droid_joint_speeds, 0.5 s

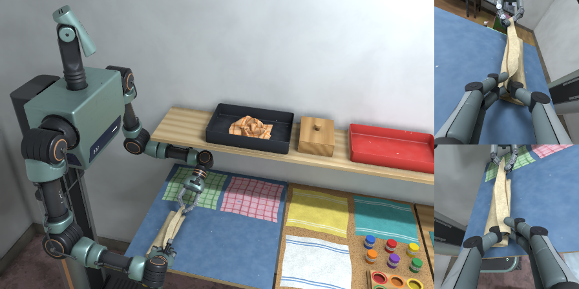R joints -1 11 87 67 -99 12, 366 -117 837, -19 82 -54, 95 1 -32, 0, tips 0 -5 146, 12 3 147, -12 5 148. L joints -1 10 88 66 -98 13, 366 108 836, -18 -82 -55, -95 -1 32, 0, tips 0 4 145, 12 -4 148, -12 -1 146. Torso joints 781. Base. Camera 759 -1010 1975, -19 80 -56, 97 24 2

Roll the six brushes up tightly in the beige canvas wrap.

[-0.33, 0.11, 0.46, 0.10, 0.22, -0.13, 1.00, 0.000, 0.000, 0.000, 0.000, 0.000, 0.000, 0.000, 0.000, 0.000, -0.33, 0.10, 0.45, 0.10, 0.21, -0.14, 1.00, 0.000, 0.000, 0.000, 0.000, 0.000, 0.000, 0.000, 0.000, 0.000, 0.000, 0.000, 0.000, 0.000]
